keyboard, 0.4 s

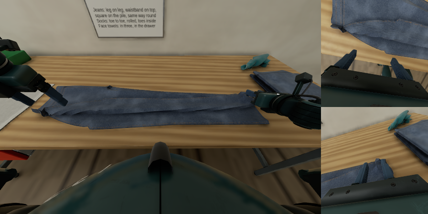R 410 305 359, 10 42 90, 99 -1 -11, 36. L -366 241 241, 0 98 17, 100 0 -1, 100. Base. Head 0 48. Camera 1213, 0 74 67, 100 0 0

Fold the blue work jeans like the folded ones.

R> d3 r11 s30 k5 q1 z14
